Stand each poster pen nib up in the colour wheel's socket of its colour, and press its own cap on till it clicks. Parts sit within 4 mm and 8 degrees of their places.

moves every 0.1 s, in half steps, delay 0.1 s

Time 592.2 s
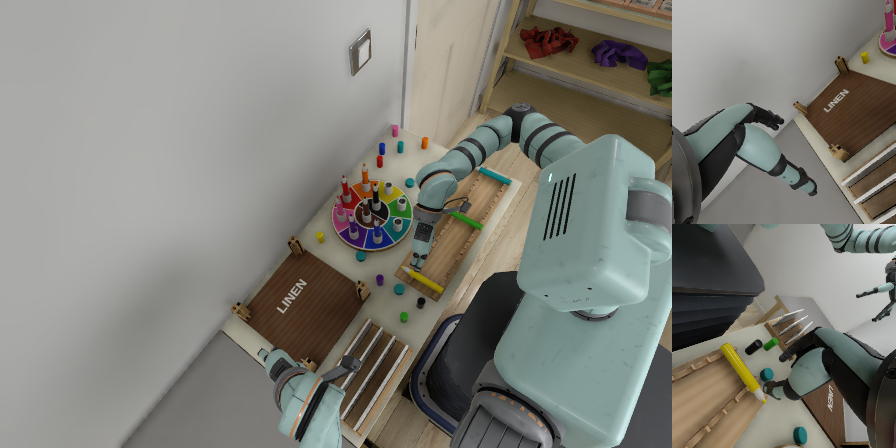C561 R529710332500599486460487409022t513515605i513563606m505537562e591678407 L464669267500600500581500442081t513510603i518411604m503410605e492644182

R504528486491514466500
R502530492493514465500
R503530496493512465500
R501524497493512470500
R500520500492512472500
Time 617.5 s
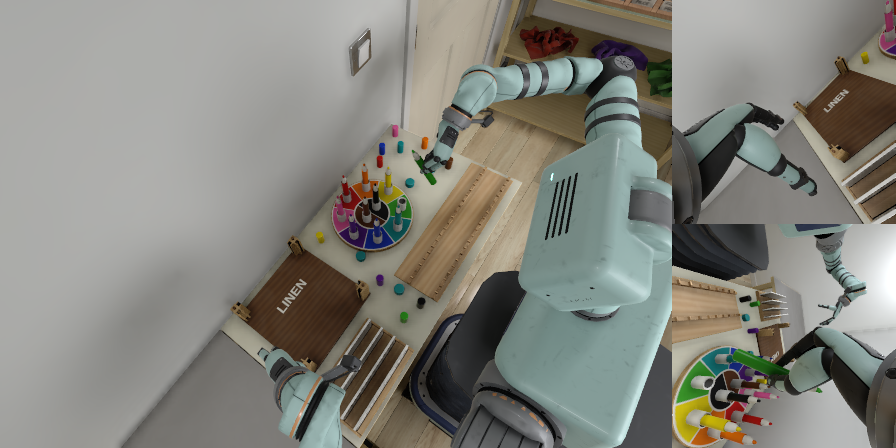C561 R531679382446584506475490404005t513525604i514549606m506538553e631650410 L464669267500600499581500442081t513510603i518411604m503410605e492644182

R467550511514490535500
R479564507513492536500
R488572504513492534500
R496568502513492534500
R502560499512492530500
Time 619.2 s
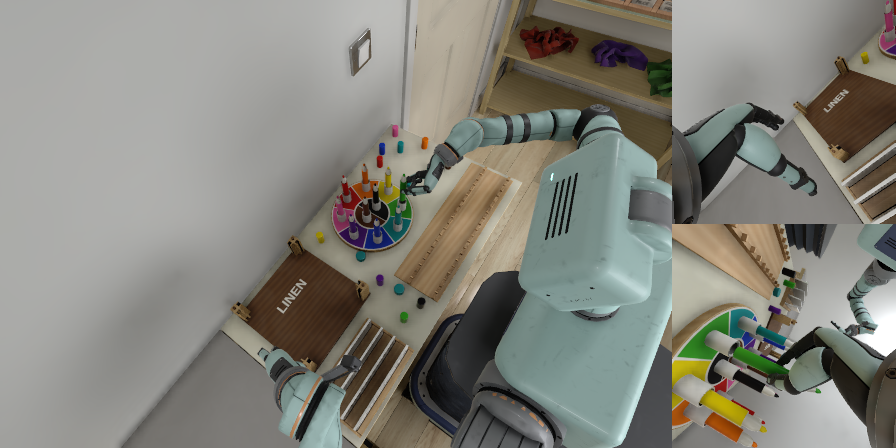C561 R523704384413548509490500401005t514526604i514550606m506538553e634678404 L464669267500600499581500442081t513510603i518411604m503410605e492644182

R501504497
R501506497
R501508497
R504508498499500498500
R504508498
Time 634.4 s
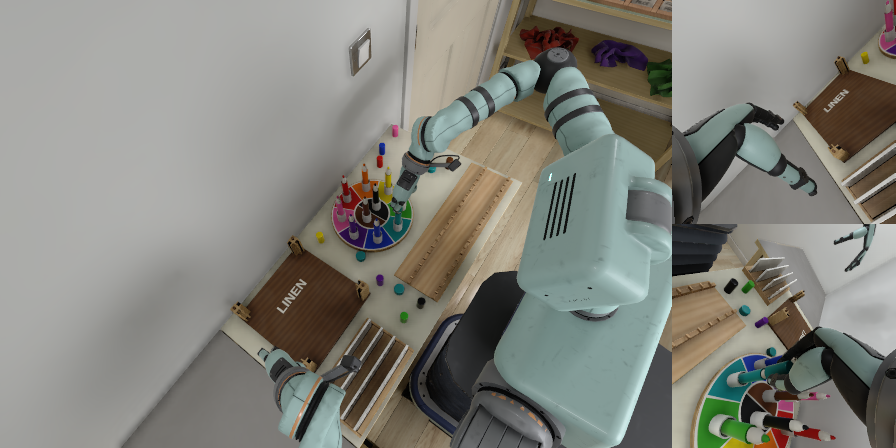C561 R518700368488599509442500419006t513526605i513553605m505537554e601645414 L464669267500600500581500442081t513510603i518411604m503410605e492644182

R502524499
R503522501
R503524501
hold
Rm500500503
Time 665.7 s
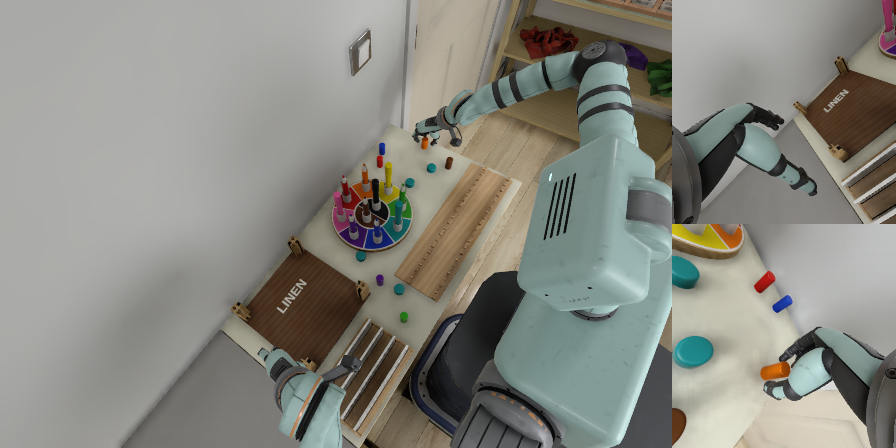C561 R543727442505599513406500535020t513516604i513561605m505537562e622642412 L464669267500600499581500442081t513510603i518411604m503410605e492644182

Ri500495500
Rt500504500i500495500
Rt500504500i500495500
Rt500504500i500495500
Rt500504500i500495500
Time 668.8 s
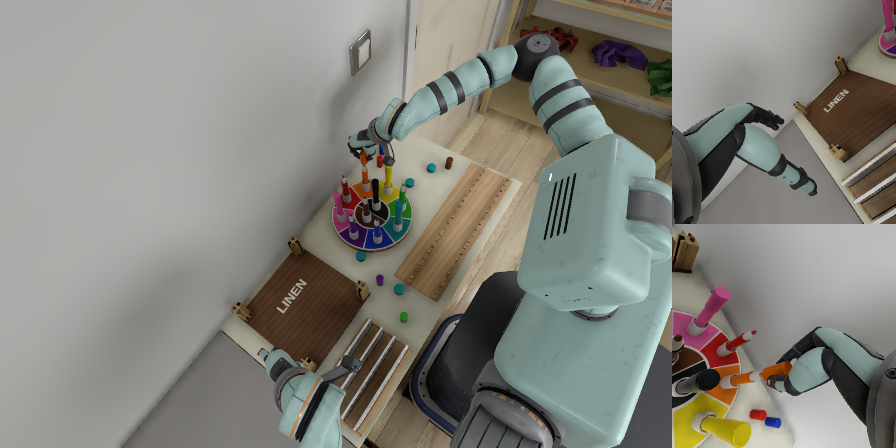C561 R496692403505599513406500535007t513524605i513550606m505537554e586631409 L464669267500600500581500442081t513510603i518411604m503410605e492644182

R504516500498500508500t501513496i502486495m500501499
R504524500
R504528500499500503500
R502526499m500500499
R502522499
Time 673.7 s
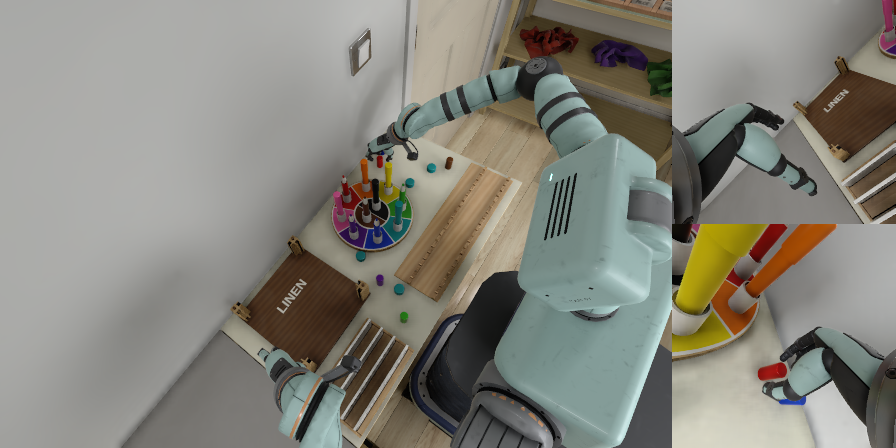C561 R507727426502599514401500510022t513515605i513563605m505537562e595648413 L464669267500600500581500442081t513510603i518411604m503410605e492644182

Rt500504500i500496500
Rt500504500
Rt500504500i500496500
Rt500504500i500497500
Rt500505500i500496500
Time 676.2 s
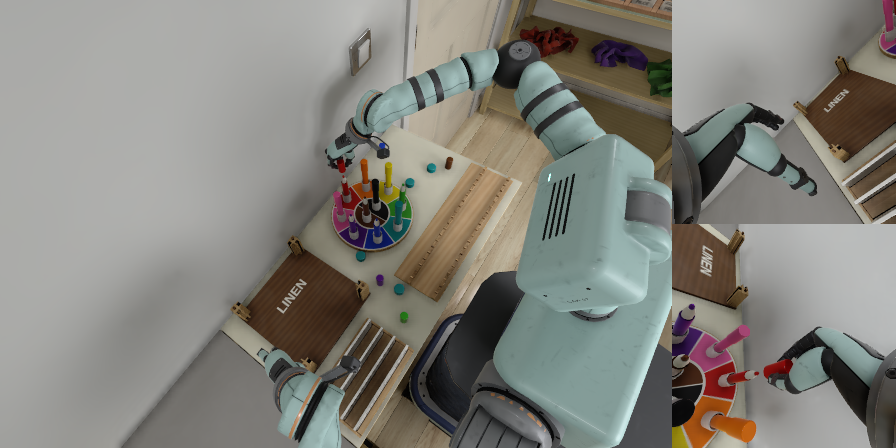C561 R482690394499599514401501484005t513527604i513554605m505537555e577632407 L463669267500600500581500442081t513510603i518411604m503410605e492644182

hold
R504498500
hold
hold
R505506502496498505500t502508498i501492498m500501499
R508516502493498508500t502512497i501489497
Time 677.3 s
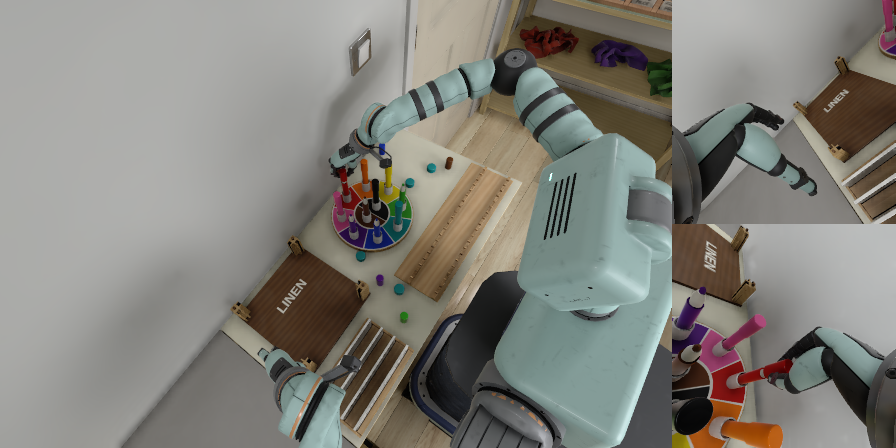C561 R482699394495599511401497484005t513527604i513553605m505538553e577638408 L463669267500600500581500442081t513510603i518411604m503410605e492644182

R504522500
R503522501
R503524501
R503522501
R504520503499500498500
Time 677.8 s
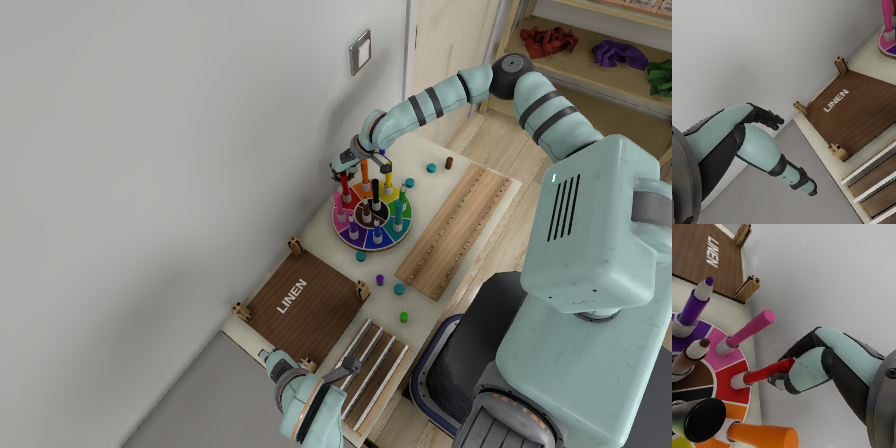C561 R482703394494599511401496484006t513527604i513553605m505538552e577640408 L464669267500600500581500442081t513510603i518411604m503410605e492644182

hold
hold
R505504502t500510497i501492498
R505492502t500503499i500497499m500500501
R504490503t500499500i500501500
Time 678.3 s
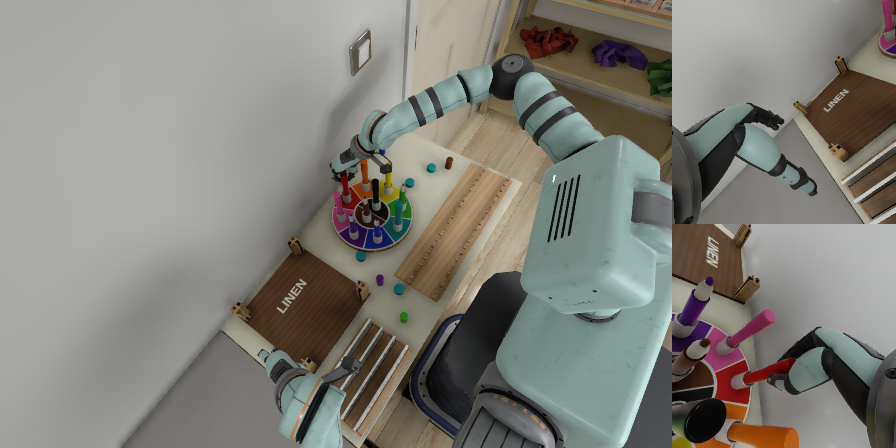C561 R482703394495599511401496484006t513527604i513553605m505538552e577640408 L464669267500600500581500442081t513510603i518411604m503410605e492644182

R503488501t500499500
R504472498t500498500i500501500
R505454497t500498500i500502500
R505436502t500493500i500506500m500499502
R506426508500498500500t500489500i500511500m500498505
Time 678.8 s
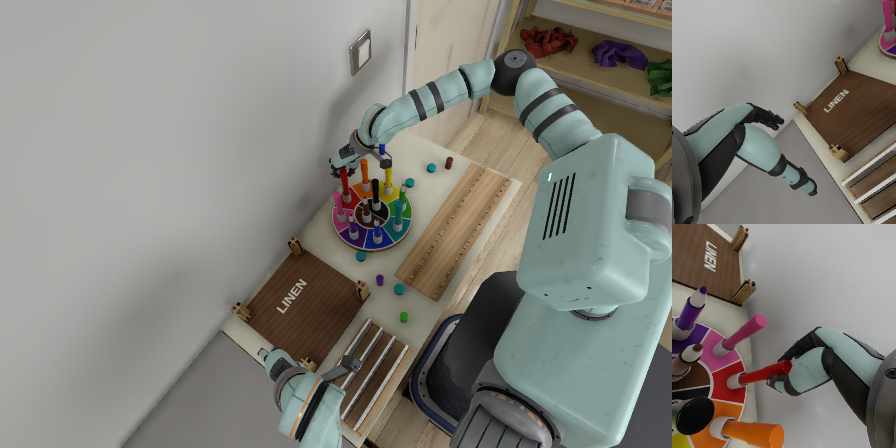C561 R483698394495599511401497484010t513524604i513555605m505539552e578637408 L464669267500600500581500442081t513510603i518411604m503410605e492644182

R516442521500494500500m500498506
R527466538500492500500m500499506
R540488562502492499500m500500505e538500511
R550502580502490499500
R553516583502488499500
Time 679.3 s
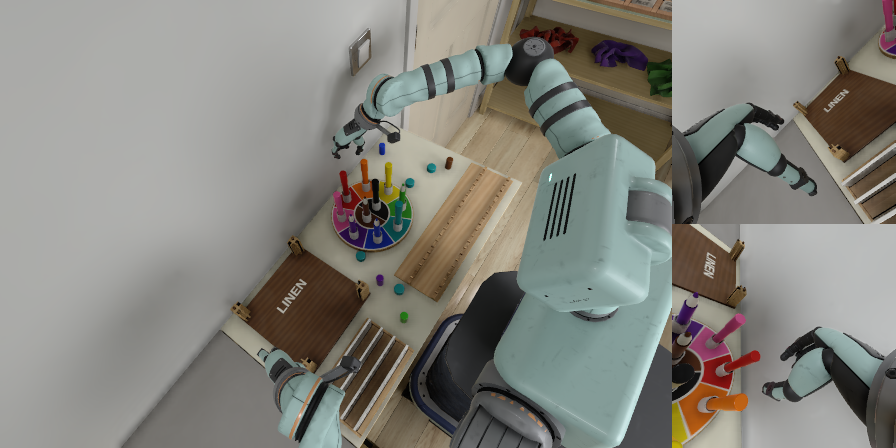C561 R488686403494599511402497479025t513513604i513566605m505536560e585633410 L463669267500600500581500442081t513510603i518411604m503410605e492644182

R553528583501486497500m500500501
R551540579501486497500
R550550576504486498500
R546560568504488498500
R539568561502490499500
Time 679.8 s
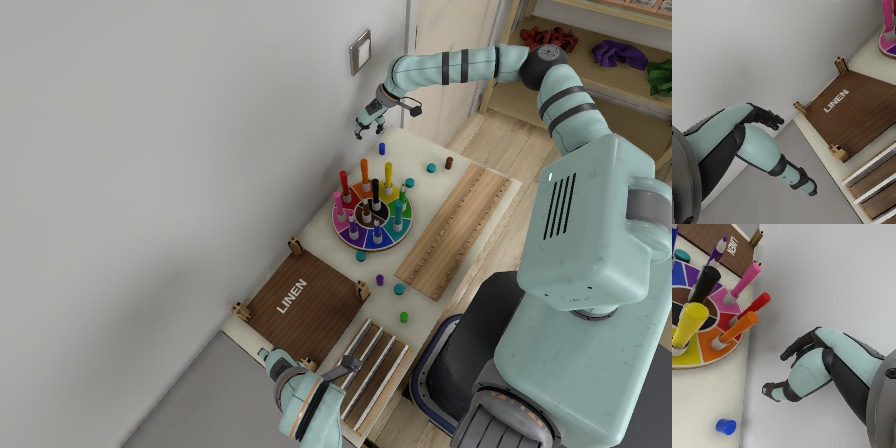C561 R503697427495599512406499465025t513513604i513566605m505536562e596645413 L464669267500600500581500442081t513510603i518411604m503410605e492644182

R534576550502490499500
R528578539503492501500e490544498
R517564523e489534497
R507544510502498499500
R505522502
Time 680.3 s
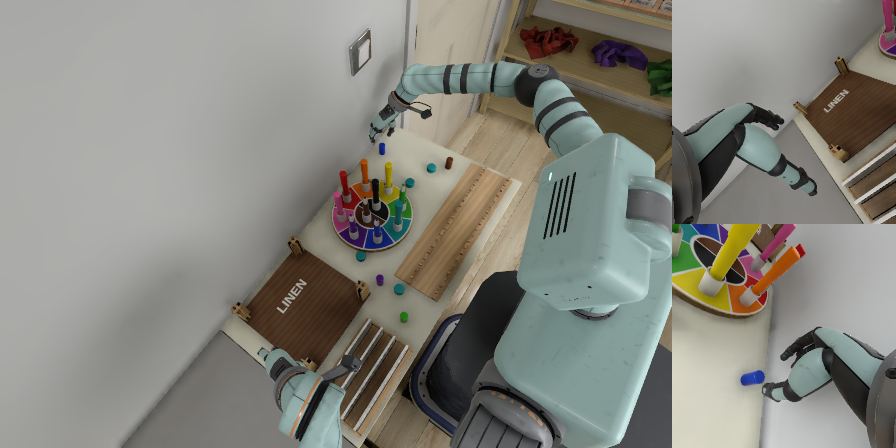C561 R510717439494599512409499459025t513513604i513566605m505536562e595656413 L464669267500600500581500442081t513510603i518411604m503410605e492644182

R502504499
hold
hold
hold
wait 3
R502502499t500501500
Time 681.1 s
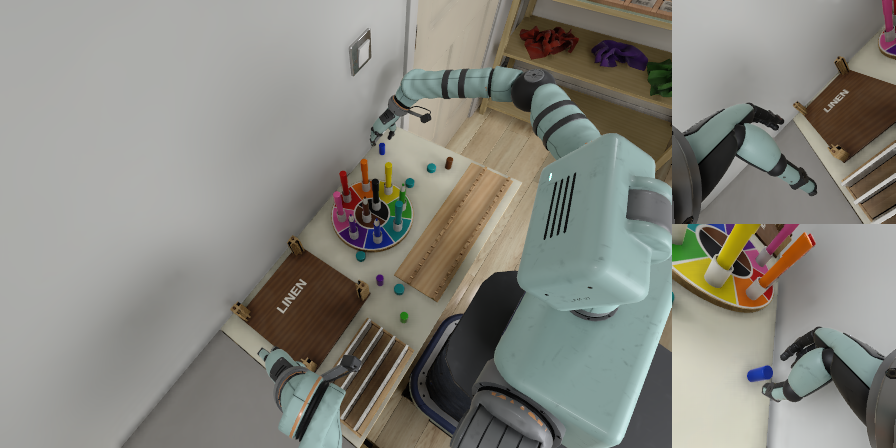C561 R510719439494599512409500458025t513513604i513566605m505536562e595656413 L464669267500600499581500442081t513510603i518411604m503410605e492644182

R504528498t500505500i500496500
R503552496
R501542497t500505500i500496500
R502520499t500504500i500496500
R502504499t500504500
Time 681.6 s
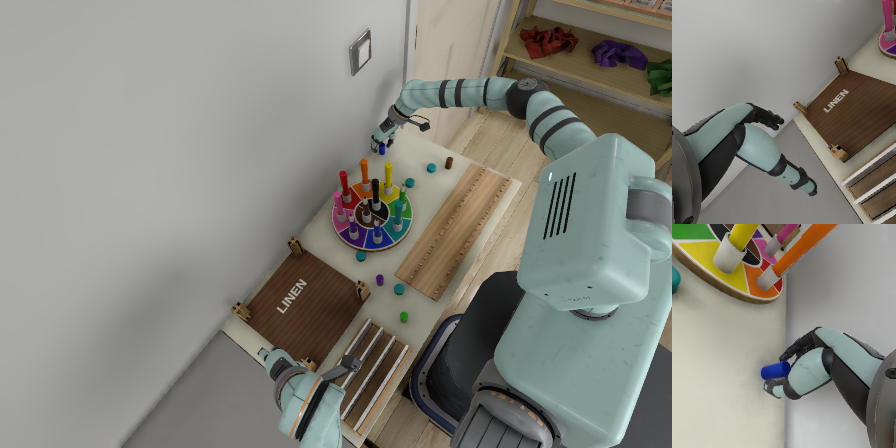C561 R510728439494599512409500458017t513518604i513561605m505536562e593662412 L463669267500600499581500442081t513510603i518411604m503410605e492644182

Rt500504500i500497500
Rt500504500i500497500
Rt500504500i500497500
Rt500504500i500497500
Rt500504500i500497500
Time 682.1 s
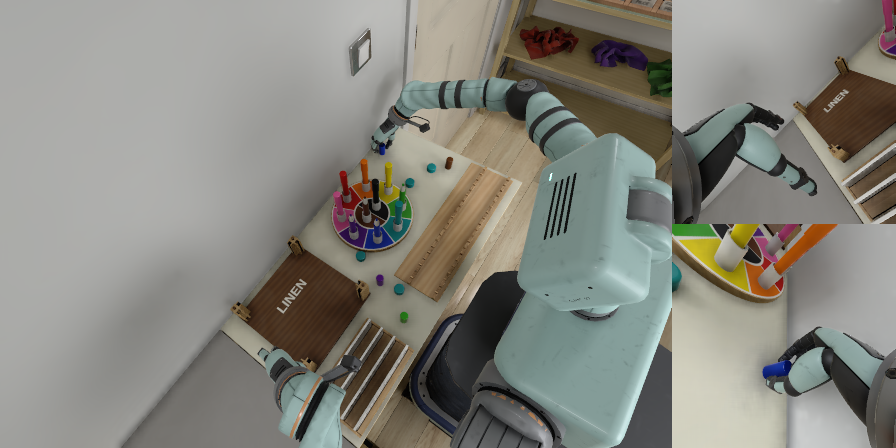C561 R510728439494599512409500458010t513524604i513557605m505536562e593662412 L464669267500600500581500442081t513510603i518411604m503410605e492644182

R502494499t500504500i500497500
R504488498t500504500i500497500
R503472496t500501500i500499500
R501452493t500505498i501495499m500500499
R499426482t500506498i501494498m500500497
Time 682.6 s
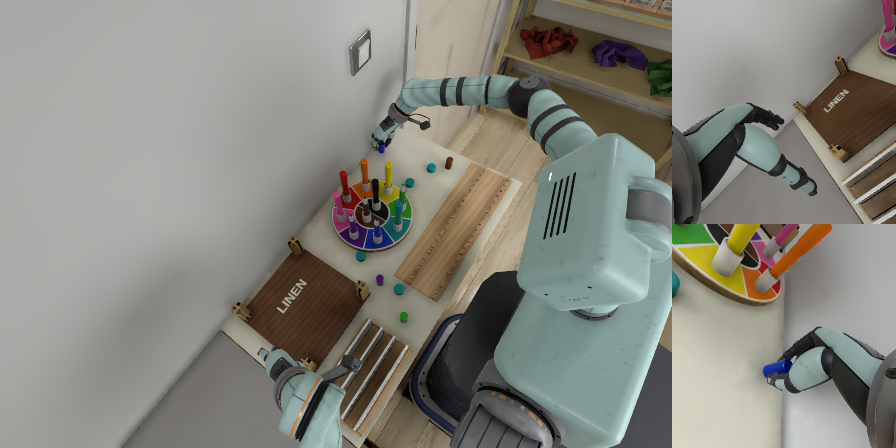C561 R510724438494599512409500459007t513526605i513555605m505536562e594660412 L464669267500600499581500442081t513510603i518411604m503410605e492644182

R500406470t500507498i501493498e522440507
R499402455m500500497
R496406441m500500497
R495416428
R496428416i500494499m500500497
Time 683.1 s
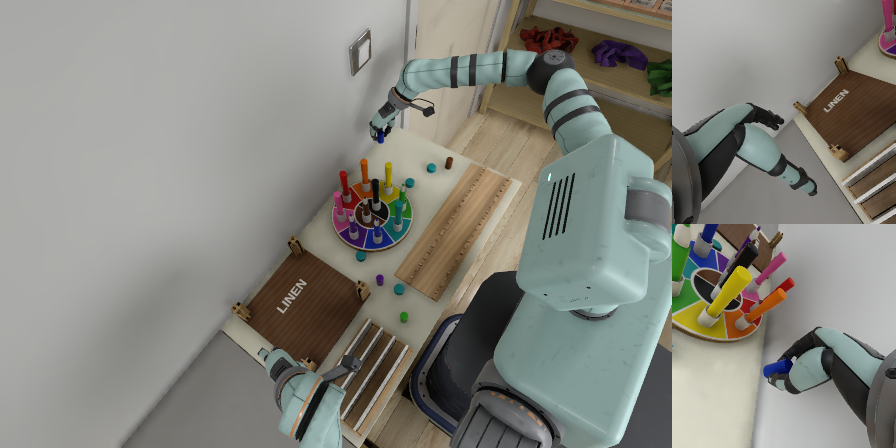C561 R509698425494599513409500459005t513527604i513554605m506537557e602643414 L464669267500600499581500442081t513510603i518411604m503410605e492644182

R493442406
R492454400
R493464397m500501499e493468495
R491474394e481472494
R491482391e472480495
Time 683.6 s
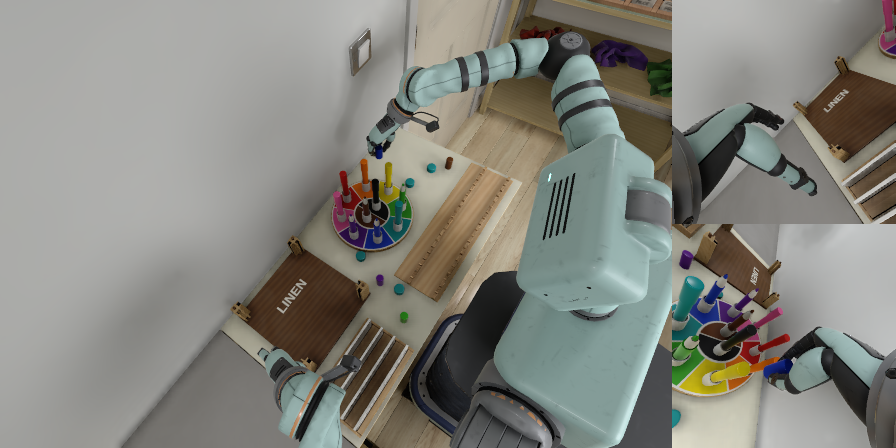C561 R507687400494599513409500459006t513527604i513554605m506537555e602635413 L464669267500600499581500442081t513510603i518411604m503410605e492644182

R491488391
R491494391
R492498393
R494506399
R495514410
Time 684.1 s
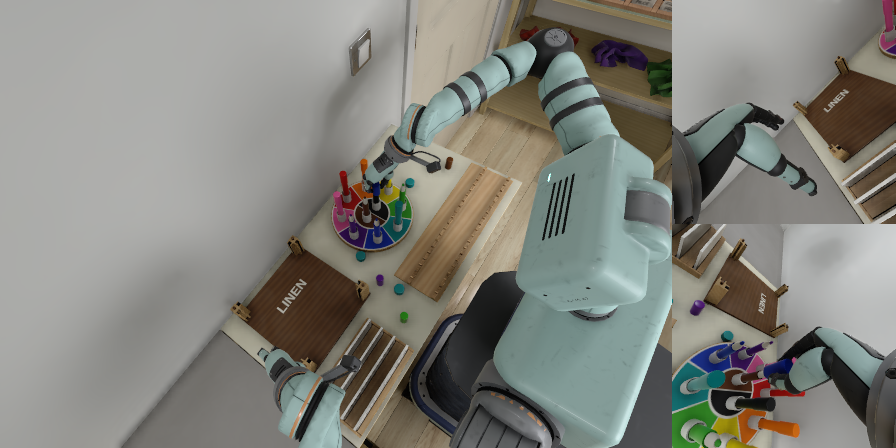C561 R504687368494599513409500458006t513527604i513554605m506537555e589630410 L464669267500600499581500442081t513510603i518411604m503410605e492644182

R499524439
R500528470
R502518490
hold
hold
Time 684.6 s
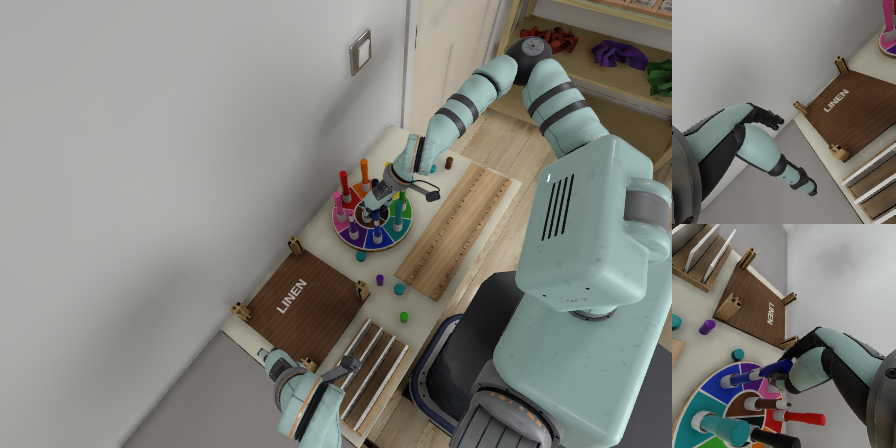C561 R503692359494599513409500458006t513527604i513554605m506537555e583632409 L463669267500600500581500442081t513510603i518411604m503410605e492644182

hold
hold
R505508502495502503500t502508498i501492498
R507518505490502503500t503511497i502489497m500500499
R507524505492500502500
R504528503t501512496i502488496
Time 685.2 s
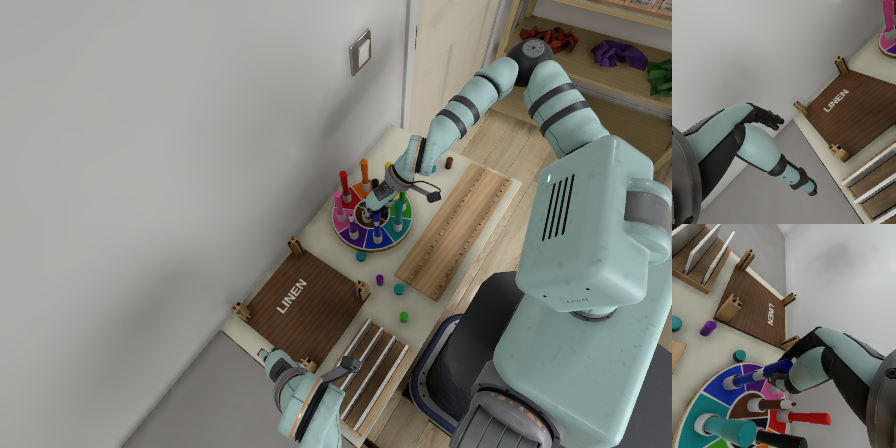C561 R504695359493599508409497459005t514528604i513554605m506537554e585636410 L463669267500600500581500442081t513510603i518411604m503410605e492644182

R503526501m500500499
R502522499
R502522499
R504524498
R503522501
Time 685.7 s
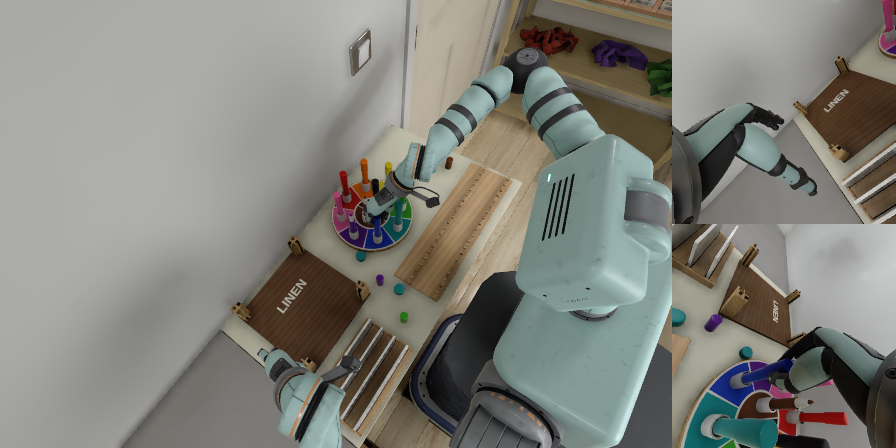C561 R504702360493599507409497459005t513528604i513553605m506537553e584640411 L463669267500600500581500442081t513510603i518411604m503410605e492644182

R501522502
R504520503
hold
hold
R502504504t500510497i501492498m500500501
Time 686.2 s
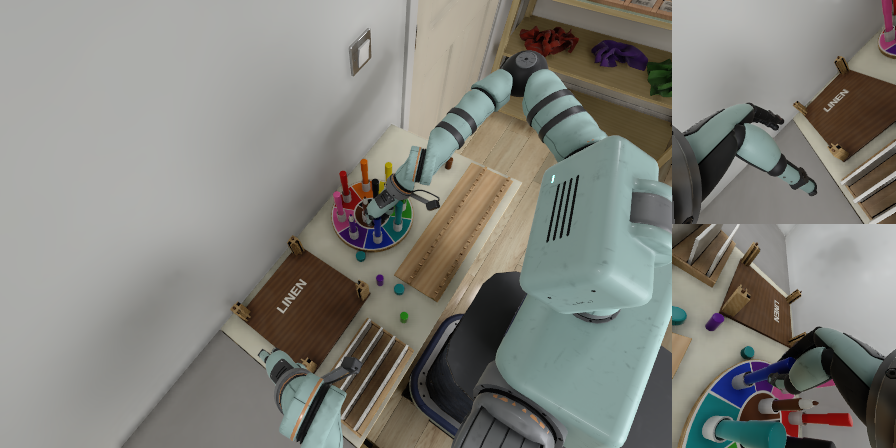C561 R504703359492599508409496459005t513527604i513553604m506538551e584641411 L464669267500600500581500442081t513510603i518411604m503410605e492644182

R502492504t500503499i500497499
R504490503t500499500i500501500
R504490500t500498500i500501500
R504484498t500498500i500501500
R504478495t500498500i500502500e498482496
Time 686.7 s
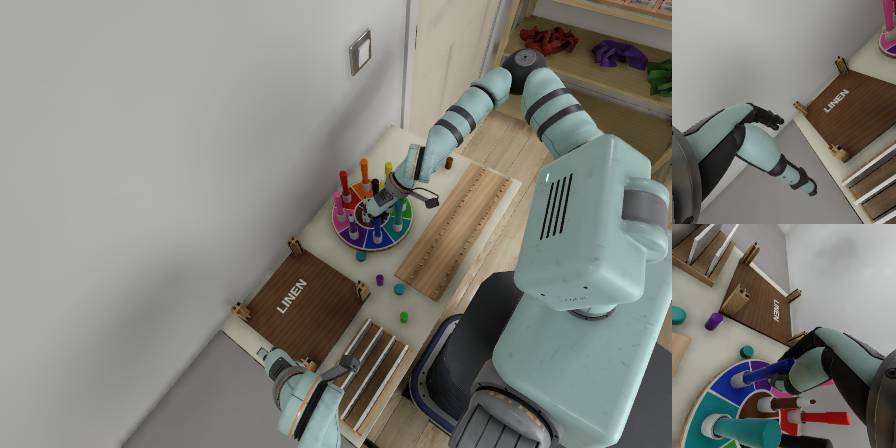C561 R504702360493599507409497459009t513525604i513555605m506538552e584640411 L463669267500600500581500442081t513510603i518411604m503410605e492644182

R503476489t500493500i500505500m500500501
R501476481t500489500i500511500m500499504
R500484470500508500500t500490500i500509500m500499505
R500494462502516499500m500500505
R501506452502526499500m500500505
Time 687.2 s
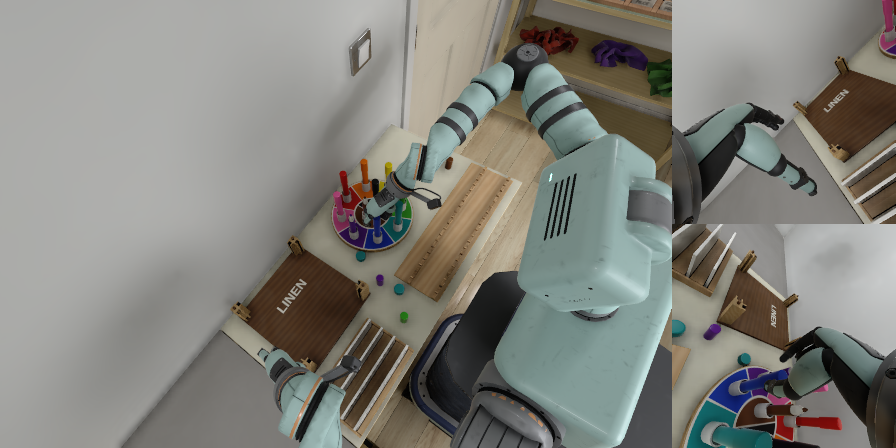C561 R504697356493599508408497461022t513516604i513564605m506537556e582636409 L464669267500600500581500442081t513510603i518411604m503410605e492644182

R501516447502534499500m500500505
R500522445502538499500
R499528448502538499500
R501532452502538499500
R502536453502538499500
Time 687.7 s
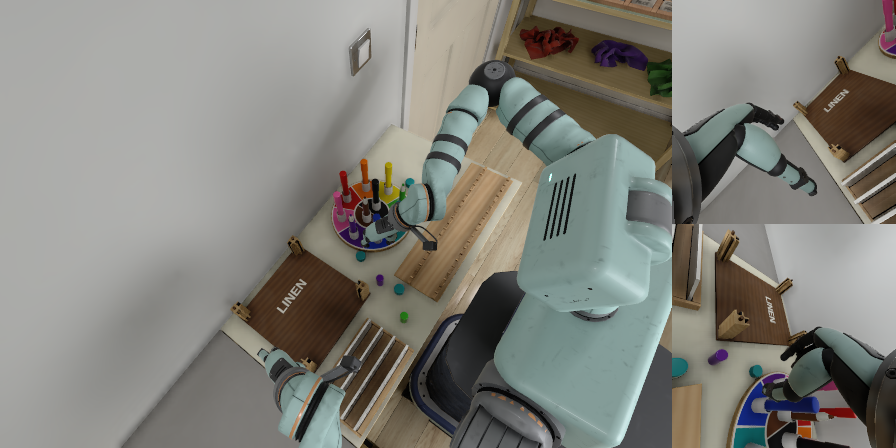C561 R503703342498599511400499491026t513513604i513566605m506537562e565640401 L463669267500600499581500442081t513510603i518411604m503410605e492644182

R502538458502538499500
R501540463502538499500
R502538470502536499500
R502534478502530499500
R503524489500518500500
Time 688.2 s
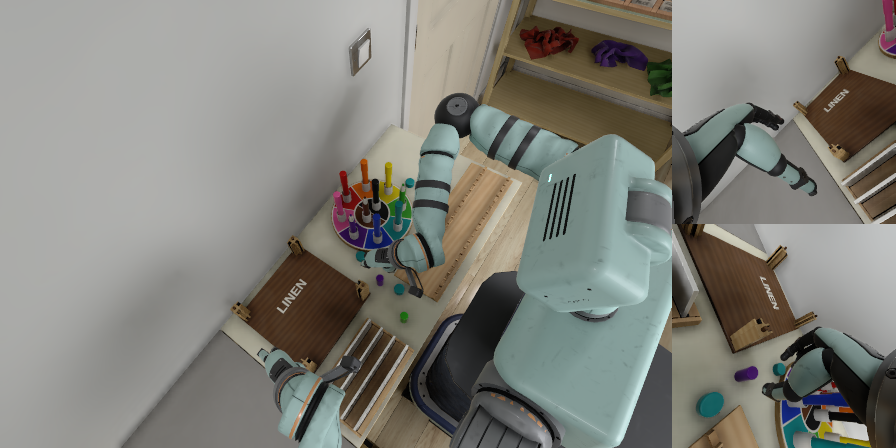C561 R503714331504599513404500527026t513513604i513566605m506537562e547645386 L463669267500600500581500442081t513510603i518411604m503410605e492644182

R503516496500508500500
R502508499
hold
hold
hold
hold
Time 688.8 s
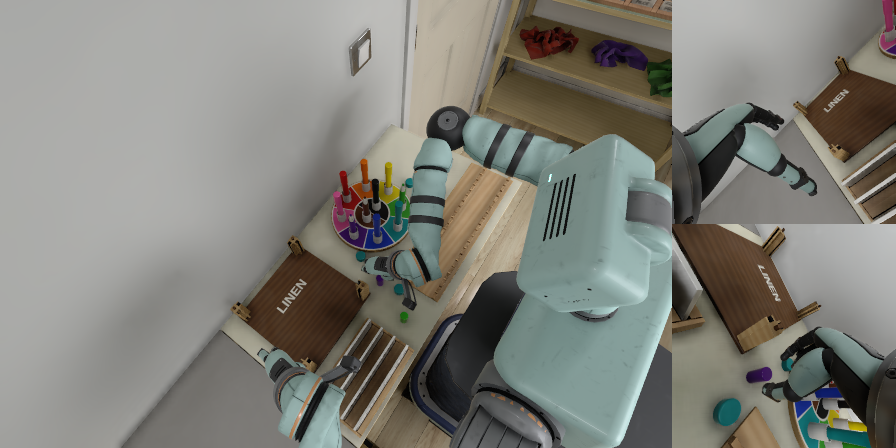C561 R503718329505599513406500535026t513513604i513566605m506537562e544647382 L463669267500600500581500442081t513510603i518411604m503410605e492644182

R506530499t500505500i500495500
R506560499
R504546500t500505500
R504520500t500504500i500496500
Rt500504500
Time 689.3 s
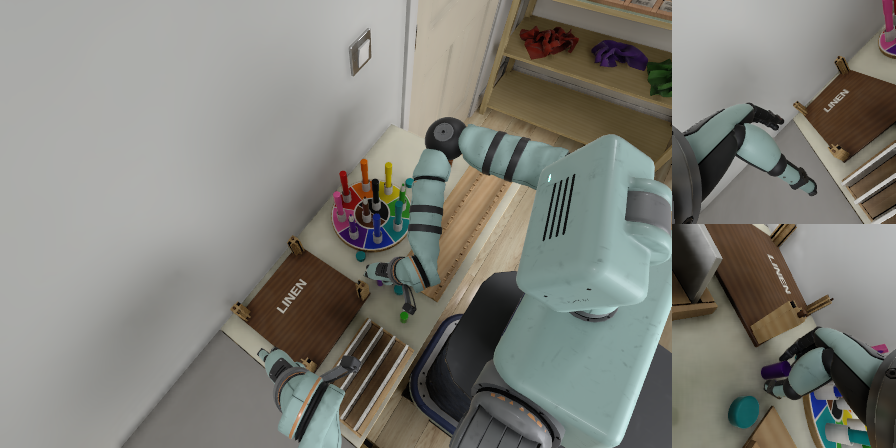C561 R504728329505599513406500535018t513518604i513560605m506537562e544655381 L463669267500600500581500442081t513510603i518411604m503410605e492644182

Rt500504500i500496500
Rt500504500
Rt500504500i500497500
Rt500504500i500497500
Rt500504500i500497500
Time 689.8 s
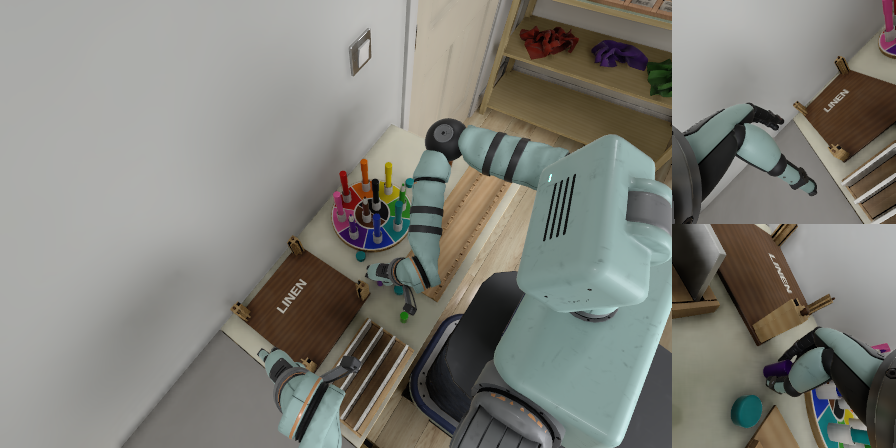C561 R504728329505599513406500535011t513523604i513556605m506537562e544655381 L463669267500600500581500442081t513510603i518411604m503410605e492644182

R503496501t500504500i500497500
R503490501t499504500i500497500e497490499
R501472502t500501500i500499500e498476501
R498452505500502500500t500505498i501495498m500499499
R494428514500506500500t501506498i501494498m500500497
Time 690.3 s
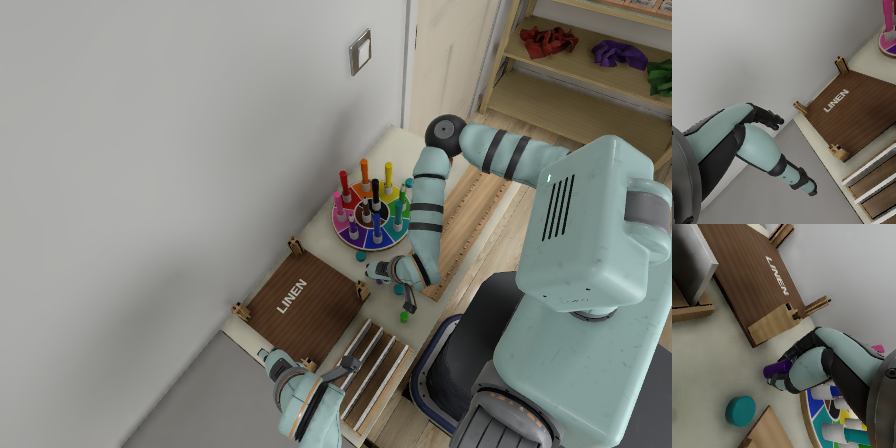C561 R504723329505599513407500536007t513526605i513554605m506537562e544650382 L463669267500600500581500442081t513510603i518411604m503410605e492644182

R491410525500508500500t501507498i501493498
R484404538500512500500i501494499m500500497
R478406548500514500500m500500497
R474412557500514500500
R471420563500516500500m500500497
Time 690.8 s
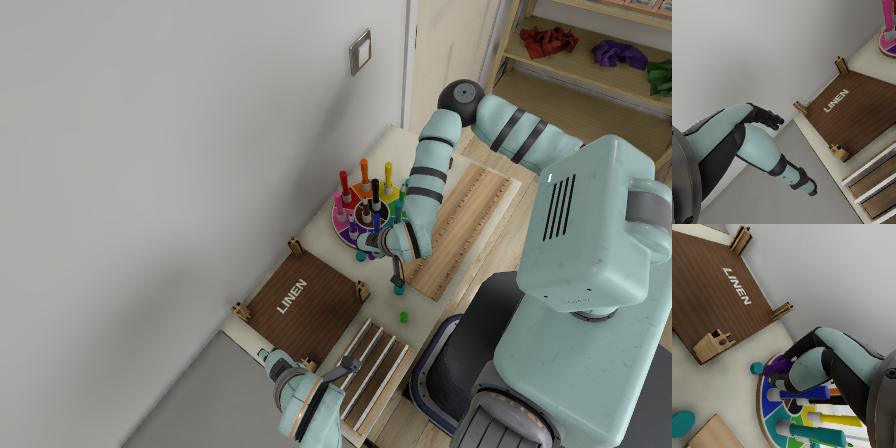C561 R499701339506599512411500545006t513527604i513553605m506537558e548635386 L463669267500600500581500442081t513510603i518411604m503410605e492644182

R466434573500516500500
R463448579503516501500
R466472580503512501500
R469496569500510500500
R482516543
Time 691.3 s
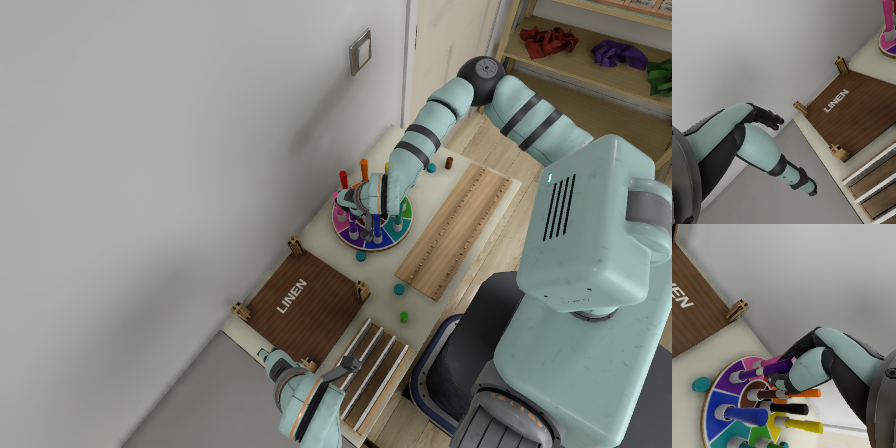C561 R489688359508599511417501556006t513527604i513553605m506537555e557628393 L463669267500600500581500442081t513510603i518411604m503410605e492644182

R494526519501504502500
R500516504
R502504499501500502500
hold
hold
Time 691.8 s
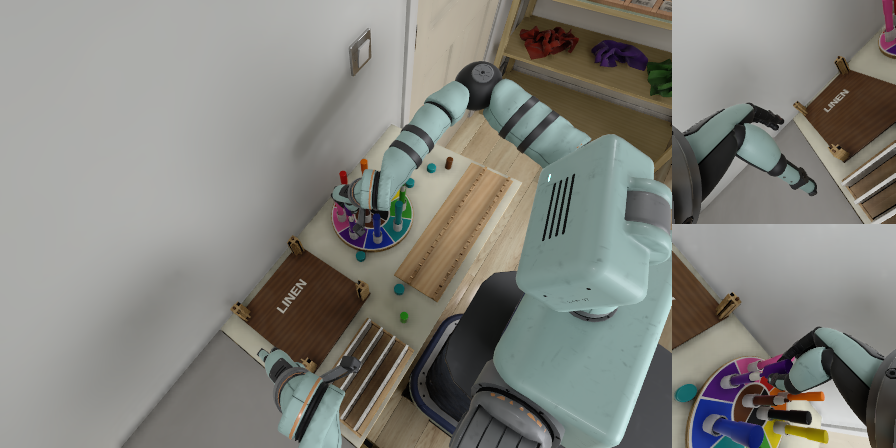C561 R487692363508599511419500559006t513527604i513554605m506537555e557632394 L463669267500600500581500442081t513510603i518411604m503410605e492644182

hold
R507506501501500502500t502510497i501490497m500501499
R509516500502500504500t502512497i501489497m500501498
R506524499
R504530500
R503528501i502488496
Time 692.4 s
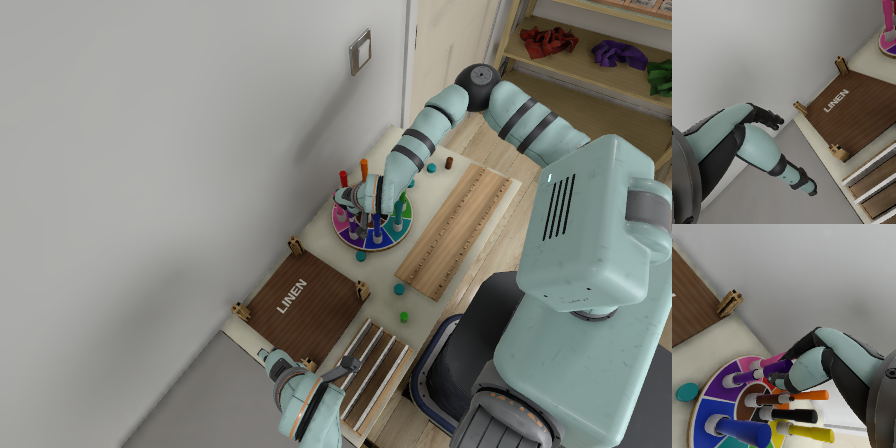C561 R487696363507599512419498558005t514528604i513553605m506538554e557634395 L463669267500600500581500442081t513510603i518411604m503410605e492644182

R503522501
R504522500
R504522498
R503522501
R504524503
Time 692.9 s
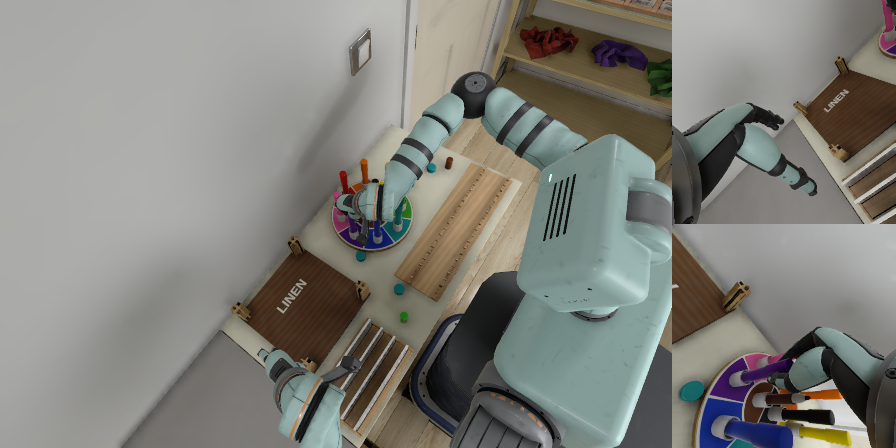C561 R487703363506599512419498558005t514527605i513553605m506538553e556639395 L464669267500600500581500442081t513510603i518411604m503410605e492644182

hold
R504520503
hold
hold
R505504502t500510497i501493498m500499501
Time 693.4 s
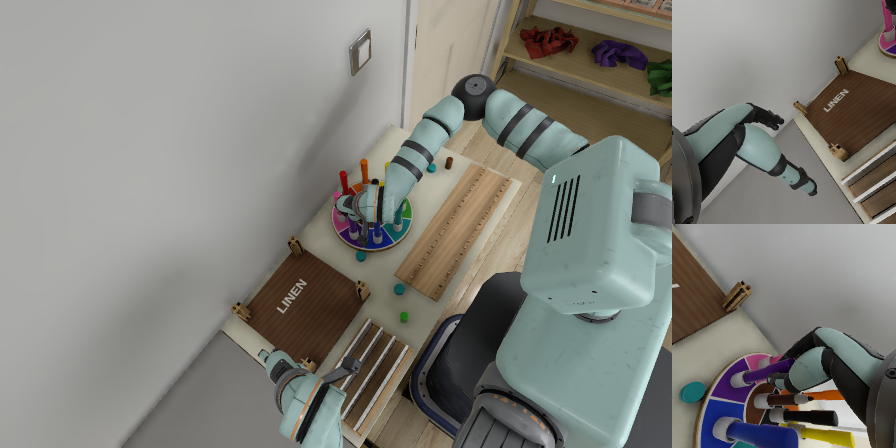C561 R487703363506599513419497558006t514526605i513552604m506539551e556640395 L464669267500600500581500442081t513510603i518411604m503410605e492644182

R505492502t500503499i500498499m500500501
R504490503t500499500i500501500
R504488500i500501500
R505472497t500498500i500501500
R504454498t500498500i500502500
